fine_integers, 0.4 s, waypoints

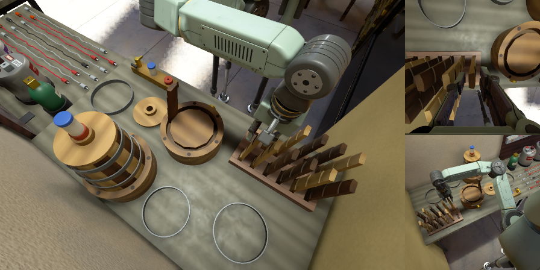R 647 188 195, -2 -8 -100, -18 -98 9, 30. Base. Camera 914 148 652, -41 -19 -89, -41 91 -1
64707,18759,19505,30438,-2750,-131,3025,0,0,0

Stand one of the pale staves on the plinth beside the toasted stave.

64751,18696,18510,30275,-2732,-134,26,-23,1,0
